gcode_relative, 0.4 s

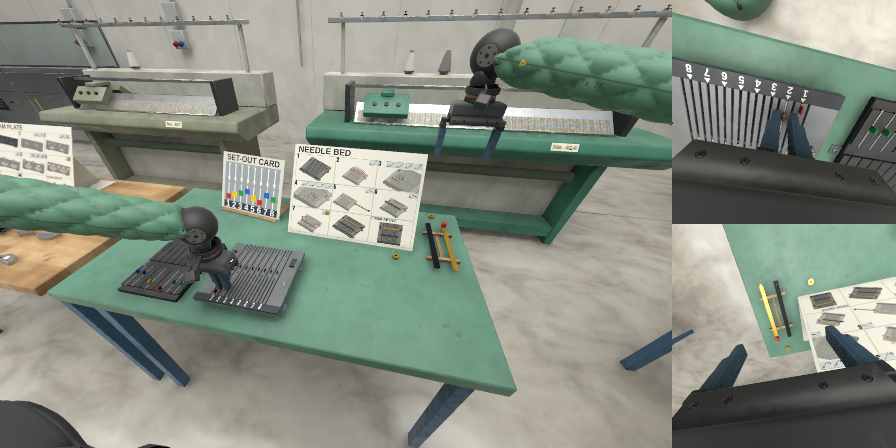R 803 -184 369, 0 0 -100, 0 100 0, 110. L 494 413 60, 0 0 -100, 1 100 0, 12. Base. Head 12 37. Camera 148 20 590, 78 16 -60, 20 -98 0

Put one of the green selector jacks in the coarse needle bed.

T1 G91 G1 X-0.5 Y0.2 Z0.4
T2 G91 G1 X0.9 Y39.6 Z15.7
